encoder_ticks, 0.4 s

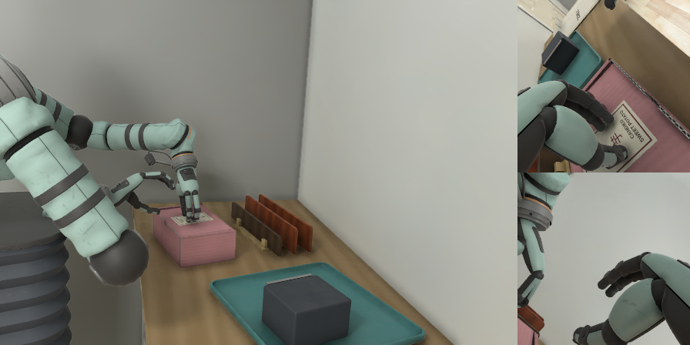R joints 34 25 -85 120 -21 -129 129, 368 -43 1016, 87 -9 -48, 48 -3 88, 50, tips 13 8 105, 18 71 105, 3 71 105. L joints 49 30 -46 84 101 -83 -23, 466 43 936, 4 2 -100, 4 100 2, 28, tips 12 -19 105, 18 -59 105, 3 -60 105. Torso joints 340. Base. Camera -22 -1098 1371, 50 83 -25, 86 -50 5
2432,2330,1078,3411,1806,581,3516,50,13,8,105,18,71,105,3,71,105,2608,2389,1527,3008,3198,1109,1786,28,12,-19,105,18,-59,105,3,-60,105,340,0,0,2048

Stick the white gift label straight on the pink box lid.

2432,2330,1078,3413,1805,580,3515,50,13,8,105,18,71,105,3,71,105,2562,2417,1550,3076,3214,1134,1780,28,13,-19,105,18,-60,105,3,-60,105,340,0,0,2048
